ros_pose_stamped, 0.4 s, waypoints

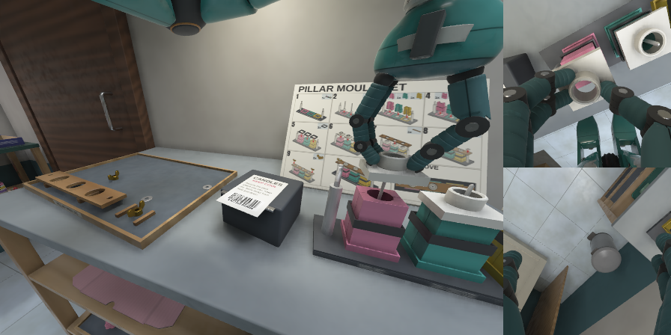R 331 -335 317, 0 0 -100, 42 91 0, 126, tips 0 -75 146, 12 74 147, -12 74 147. L 451 51 157, 2 -2 -100, -16 -99 1, 23, tips 0 20 146, 12 -19 147, -12 -20 147. Base. Head 40 22. Camera 179 60 221, 71 60 -37, 64 -76 0
right_pose: {position: {x: 0.3310, y: -0.3354, z: 0.3166}, orientation: {x: 0.216, y: 0.976, z: 0.001, w: 0.000}}
right_gripper: {position: 0.1261}
right_thumb: {thumb_x: 0.0000, thumb_y: -0.0749, thumb_z: 0.1456}
right_index: {index_x: 0.0115, index_y: 0.0736, index_z: 0.1467}
right_middle: {middle_x: -0.0115, middle_y: 0.0736, middle_z: 0.1467}
left_pose: {position: {x: 0.4514, y: 0.0507, z: 0.1572}, orientation: {x: 0.997, y: -0.080, z: 0.013, w: 0.007}}
left_gripper: {position: 0.0229}
left_thumb: {thumb_x: 0.0000, thumb_y: 0.0201, thumb_z: 0.1456}
left_index: {index_x: 0.0115, index_y: -0.0194, index_z: 0.1470}
left_middle: {middle_x: -0.0115, middle_y: -0.0204, middle_z: 0.1467}
base: {forward: 0.0000, left: 0.0000, turn_left: 0.000}
head: {pan: 0.700, tilt: 0.382}

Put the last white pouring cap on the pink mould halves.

right_pose: {position: {x: 0.3318, y: -0.3355, z: 0.3157}, orientation: {x: 0.214, y: 0.977, z: 0.003, w: 0.000}}
left_pose: {position: {x: 0.4514, y: 0.0507, z: 0.1272}, orientation: {x: 0.997, y: -0.080, z: 0.012, w: 0.007}}
left_gripper: {position: 0.0087}
left_thumb: {thumb_x: 0.0000, thumb_y: 0.0104, thumb_z: 0.1426}
left_index: {index_x: 0.0115, index_y: -0.0119, index_z: 0.1449}
left_middle: {middle_x: -0.0115, middle_y: -0.0127, middle_z: 0.1447}
base: {forward: 0.0000, left: -0.0001, turn_left: 0.000}
